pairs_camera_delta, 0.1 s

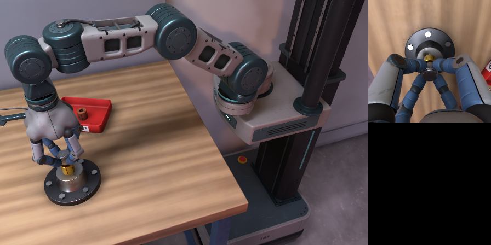R -284 76 789, 0 73 68, 51 -59 63, 23, tips 0 -21 157, 21 0 158, 0 22 157, -21 0 157. Base. Camera 704, 0 -73 -68

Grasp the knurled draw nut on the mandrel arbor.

position x=+0 y=+0 z=+0 rotation rx=+0.0 ry=-1.8 rz=-1.7 grip=-1 thumb thumb_x=+0 thumb_y=-1 thumb_z=+0 index index_x=+1 index_y=+0 index_z=+0 middle middle_x=+0 middle_y=+1 middle_z=+0 ring ring_x=-1 ring_y=+0 ring_z=+0 | base forward=+0 left=+0 turn_left=+0.0
